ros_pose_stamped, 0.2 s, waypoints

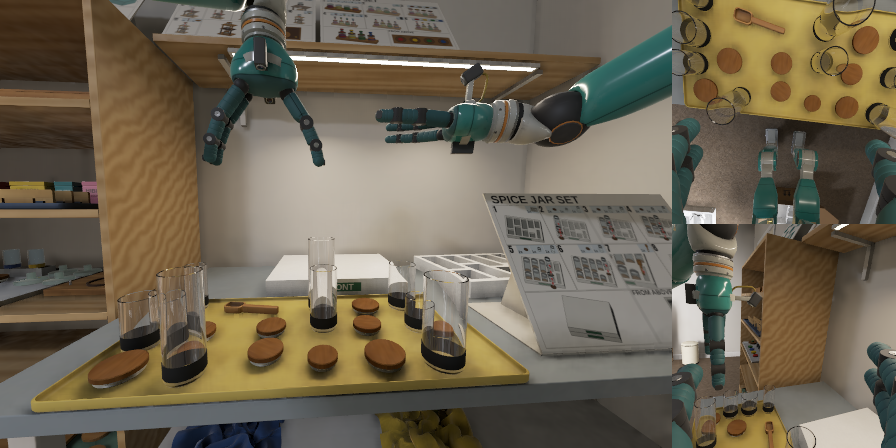R 571 -163 376, 43 90 7, 89 -43 13, 126, tips 0 -75 146, 12 74 147, -12 74 147. L 532 39 312, 0 0 -100, 0 -100 0, 126, tips 0 75 145, 12 -74 147, -12 -74 147. Base. Camera 188 -12 237, 99 -14 -8, -14 -99 0
right_pose: {position: {x: 0.5706, y: -0.1628, z: 0.3759}, orientation: {x: -0.551, y: -0.403, z: -0.643, w: 0.348}}
right_gripper: {position: 0.1261}
right_thumb: {thumb_x: 0.0000, thumb_y: -0.0749, thumb_z: 0.1456}
right_index: {index_x: 0.0115, index_y: 0.0737, index_z: 0.1467}
right_middle: {middle_x: -0.0115, middle_y: 0.0737, middle_z: 0.1467}
left_pose: {position: {x: 0.5316, y: 0.0393, z: 0.3116}, orientation: {x: 1.000, y: 0.001, z: 0.001, w: 0.001}}
left_gripper: {position: 0.1261}
left_thumb: {thumb_x: 0.0000, thumb_y: 0.0751, thumb_z: 0.1454}
left_index: {index_x: 0.0115, index_y: -0.0740, index_z: 0.1466}
left_middle: {middle_x: -0.0115, middle_y: -0.0740, middle_z: 0.1466}
base: {forward: 0.0000, left: 0.0000, turn_left: 0.000}

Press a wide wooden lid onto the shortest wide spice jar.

right_pose: {position: {x: 0.5709, y: -0.1637, z: 0.3756}, orientation: {x: -0.551, y: -0.403, z: -0.643, w: 0.348}}
right_index: {index_x: 0.0115, index_y: 0.0736, index_z: 0.1468}
right_middle: {middle_x: -0.0115, middle_y: 0.0736, middle_z: 0.1468}
left_pose: {position: {x: 0.5318, y: 0.0384, z: 0.3116}, orientation: {x: 1.000, y: 0.001, z: 0.001, w: 0.000}}
base: {forward: 0.0138, left: -0.0327, turn_left: 0.023}
